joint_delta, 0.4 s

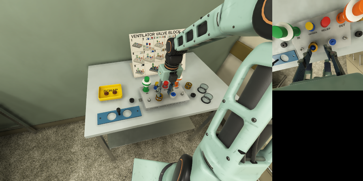R joints 22 20 32 114 -14 49 -2, 453 43 98, 0 0 -100, 34 -94 0, 54. Torso joints 327. Base. Camera -2 145 611, 65 8 -75, 13 -99 0

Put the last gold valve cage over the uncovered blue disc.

R600528490448491526386500 B500500500
